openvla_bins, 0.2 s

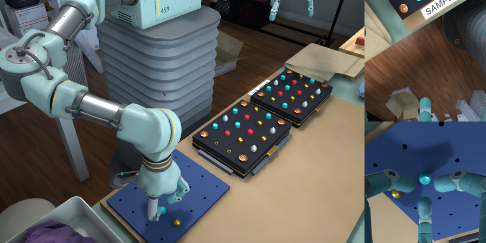R -50 196 694, 0 76 65, 23 -63 74, 25, tips 0 -21 132, 17 10 132, -18 10 133. L 351 -380 1006, -1 76 65, -70 46 -55, 142, tips 0 82 147, 71 -41 147, -71 -41 147. Base. Camera 661, 1 -76 -64

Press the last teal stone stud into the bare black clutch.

128 128 128 128 128 128 44 128 128 128 128 128 128 128 128 128 128 128 128 128 128 128 255 128 128 128 128 128 128 128 128 128 128 128 128
